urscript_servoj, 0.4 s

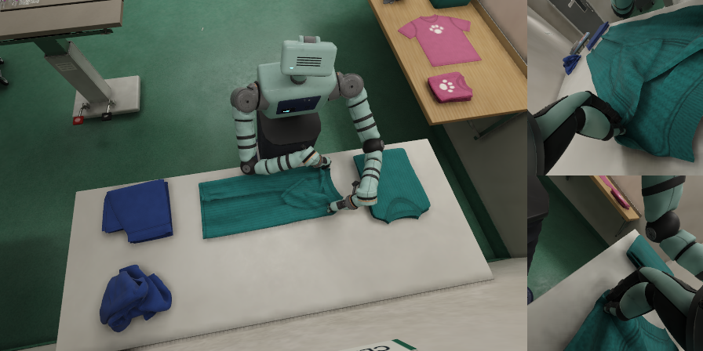R joints 55 16 -51 113 83 -96 22, 349 103 18, 0 1 -100, -1 100 1, 1, tips 12 30 104, 17 42 104, 2 44 106. L joints 60 31 -27 78 107 -100 -19, 572 99 18, 0 1 -100, -6 100 1, 0, tips 13 -33 105, 17 -47 105, 4 -44 105. Torso joints 177. Base. Camera 800 -266 1147, -37 6 -93, 16 99 0
servoj([0.9683, 0.2747, -0.8878, 1.9653, 1.4426, -1.6688, 0.3923]) # right
rq_move(253) # right
set_thumb([0.012, 0.030, 0.104]) # right
set_index([0.017, 0.042, 0.104]) # right
set_middle([0.002, 0.044, 0.106]) # right
servoj([1.0455, 0.5466, -0.4767, 1.3536, 1.8647, -1.7531, -0.3284]) # left
rq_move(255) # left
set_thumb([0.013, -0.033, 0.105]) # left
set_index([0.017, -0.047, 0.105]) # left
set_middle([0.004, -0.044, 0.105]) # left
set_torso([0.177])
set_base([0.000, 0.000, 0.0000])

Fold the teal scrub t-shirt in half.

servoj([0.9718, 0.3418, -0.8434, 2.0538, 1.5033, -1.6720, 0.4143]) # right
rq_move(254) # right
set_thumb([0.019, 0.070, 0.080]) # right
set_index([0.015, 0.018, 0.090]) # right
set_middle([0.004, 0.027, 0.097]) # right
servoj([1.1142, 0.5393, -0.5184, 1.3703, 1.8755, -1.7842, -0.2311]) # left
set_thumb([0.019, -0.073, 0.079]) # left
set_index([0.016, -0.023, 0.091]) # left
set_middle([0.004, -0.030, 0.097]) # left
set_base([0.000, 0.000, 0.0001])
